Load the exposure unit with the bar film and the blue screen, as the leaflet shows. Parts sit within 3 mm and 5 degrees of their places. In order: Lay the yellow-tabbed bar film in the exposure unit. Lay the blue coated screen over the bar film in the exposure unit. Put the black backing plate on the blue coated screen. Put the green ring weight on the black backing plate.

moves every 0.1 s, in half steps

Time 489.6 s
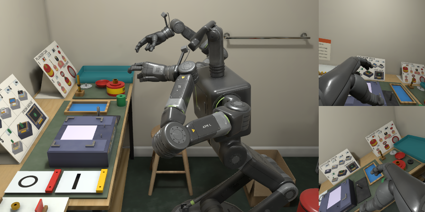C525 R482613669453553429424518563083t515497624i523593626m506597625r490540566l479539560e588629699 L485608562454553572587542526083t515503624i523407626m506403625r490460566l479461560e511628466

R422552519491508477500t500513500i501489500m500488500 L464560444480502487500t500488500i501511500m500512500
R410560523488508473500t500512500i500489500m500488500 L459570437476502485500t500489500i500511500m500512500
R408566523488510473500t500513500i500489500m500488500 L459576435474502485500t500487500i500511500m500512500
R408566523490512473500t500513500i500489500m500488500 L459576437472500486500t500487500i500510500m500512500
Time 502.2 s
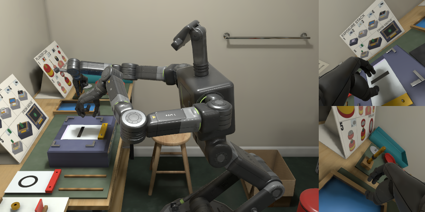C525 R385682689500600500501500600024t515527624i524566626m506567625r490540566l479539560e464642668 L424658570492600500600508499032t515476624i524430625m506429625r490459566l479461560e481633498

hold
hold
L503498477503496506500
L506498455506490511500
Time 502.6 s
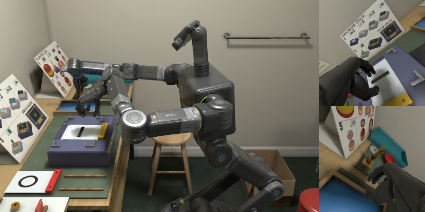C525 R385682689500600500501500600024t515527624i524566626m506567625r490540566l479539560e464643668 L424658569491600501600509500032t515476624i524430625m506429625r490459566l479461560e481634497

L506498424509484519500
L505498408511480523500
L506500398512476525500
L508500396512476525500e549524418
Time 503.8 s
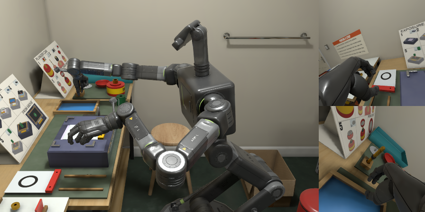C525 R385682689500600500501500600024t515527624i524566626m506567625r490540566l479539560e464642668 L424658511440580507572550549032t515476624i524430625m506429625r490459566l479461560e513649454

L507502402510478525500e564518465
L505500408509480523500e559514472
L504500431508484517500
L503500451506488513500
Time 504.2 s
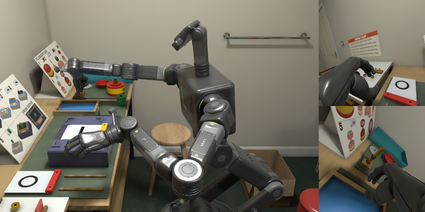C525 R385682689500600500501500600024t515527624i524566626m506567625r490540566l479539560e464642668 L424658493428569503556555562032t515476624i524430625m506429625r490459566l479461560e525652448

L501500476
L501498492
hold
hold
hold
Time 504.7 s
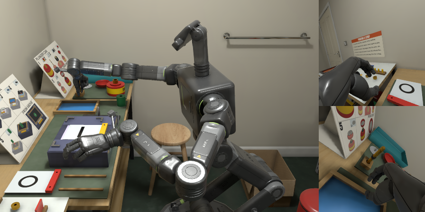C525 R385682689500600500501500600024t515527624i524566626m506567625r490540566l479539560e464643668 L424658490426567502553556564032t515476624i524430625m506429625r490459566l479461560e527652447

hold
R502496498
R499496496
R497496490500498500500e499486496
R496496488500496500500e498478500
R496494488500496502500e498474502
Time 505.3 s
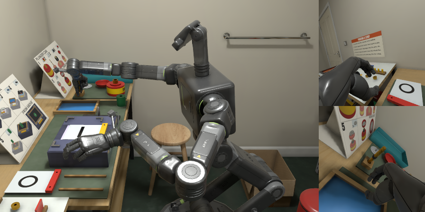C525 R384682687500600500499500600024t515527624i524566626m506567625r490540566l479539560e464640668 L424658490426567502553556564032t515476624i524430625m506429625r490459566l479461560e527652447

R499494490e498476500
R499496494e498470498
R502498498e496470499
R505498503500502498500e499470496
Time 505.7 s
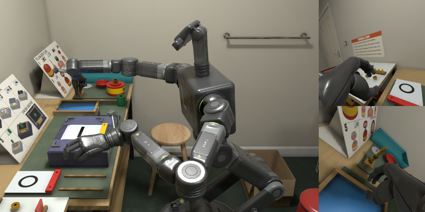C525 R384682686500600500499500600024t515527624i524566626m506567625r490540566l479539560e464635669 L424658490426567502553556564032t515476624i524430625m506429625r490459566l479461560e527652447

R507496507500504498500e499474496
R507496509500504500500e502480500
R507496507e500486502
R505496505500502500500e502492498
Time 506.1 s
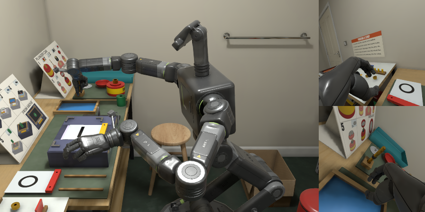C525 R385682688500600500501500600024t515527624i524566626m506567625r490540566l479539560e464630669 L424658490426567502553556564032t515476624i524430625m506429625r490459566l479461560e527652447

hold
hold
hold
hold
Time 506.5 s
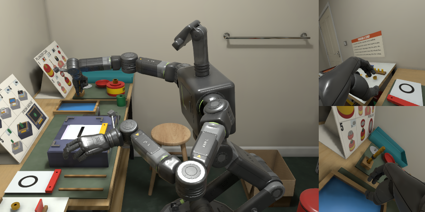C525 R385682688500600500501500600024t515527624i524566626m506567625r490540566l479539560e464630669 L424658490426567502553556564032t515476624i524430625m506429625r490459566l479461560e527652447

R502518498
R502540498498500502500
R500554500
R500550500
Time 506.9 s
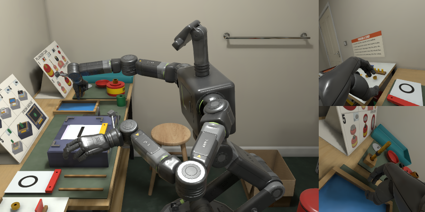C525 R384690688500600500501501600024t515527624i524566626m506567625r490540566l479539560e464633669 L424658490426567502553556564032t515476624i524430625m506429625r490459566l479461560e527652447

R500542498
R502530498
R504514499
R504504499
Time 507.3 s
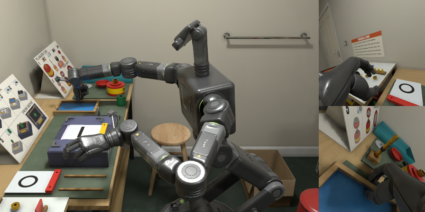C525 R384696688500600499501501600024t515527624i524566626m506567625r490540566l479539560e463637668 L424658490426567502553556564032t515476624i524430625m506429625r490459566l479461560e527652447

hold
hold
Rt502516499i498493500m498490499
hold
Ri498493500m499490498
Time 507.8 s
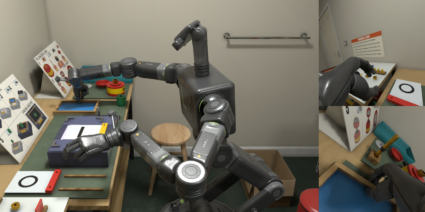C525 R384696688500600499501501600010t516536625i522561626m504561626r490540566l479539560e463637668 L424658490426567502553556564032t515476624i524430625m506429625r490459566l479461560e527652447

Rt501512498i498491499m500488496
Rt501518495i498491498m500488495
R502498500t502523492i499489497
Rt502524491
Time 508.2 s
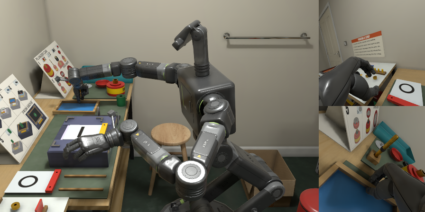C525 R384696688499600499501501600008t515536626i521560627m503559626r490540566l479539560e464637668 L424658490426567502553556564032t515476624i524430625m506429625r490459566l479461560e527652447

Rt501525491
Rt501526490
hold
hold
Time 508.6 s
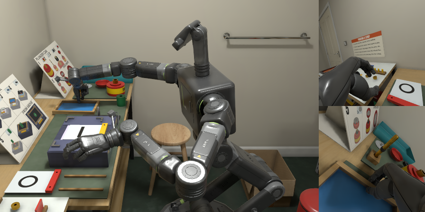C525 R384696688499600500501500600008t515537626i521560627m503560626r490540566l479539560e463637668 L424658490426567502553556564032t515476624i524430625m506429625r490459566l479461560e527652447

R502488502494494499500
R502474502488490500500
R503454504484486500500
R502440502484486500500
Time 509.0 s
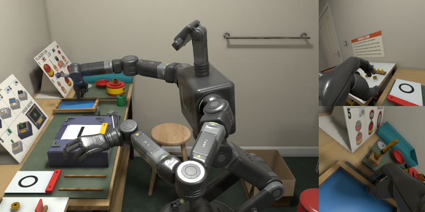C525 R384690688500600491494509599008t516537626i521560627m503559626r490540566l479539560e465635671 L424658490426567502553556563032t515476624i524430625m506429625r490459566l479461560e527652447

R502422502e505464509
R502410498e499456496
R504402497
R504406497
